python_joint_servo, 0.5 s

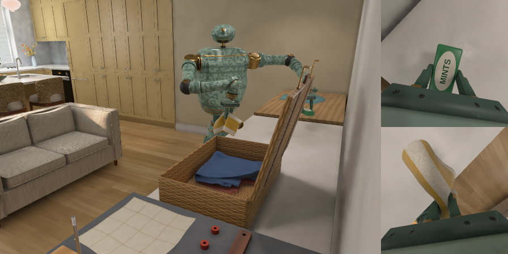R joints 69 25 -73 96 119 -135 -73, 444 -124 954, -9 -13 -99, 18 -98 11, 18. L joints 68 94 -88 106 99 -59 19, 373 515 930, 25 -4 -97, -20 -98 -1, 54. Torso joints 378. Base. Camera 1943 -794 1405, -92 26 -30, 28 96 -1
right.servo_j([1.199, 0.434, -1.267, 1.669, 2.075, -2.357, -1.282])
right.gripper.move(0.018)
left.servo_j([1.191, 1.635, -1.544, 1.848, 1.722, -1.029, 0.325])
left.gripper.move(0.054)
torso.move(0.378)
base.move(0.000, 0.000, 0.000)

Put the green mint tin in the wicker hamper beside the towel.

right.servo_j([1.199, 0.435, -1.267, 1.670, 2.075, -2.356, -1.278])
right.gripper.move(0.015)
left.servo_j([1.176, 1.545, -1.494, 2.099, 1.507, -1.190, 0.964])
left.gripper.move(0.042)
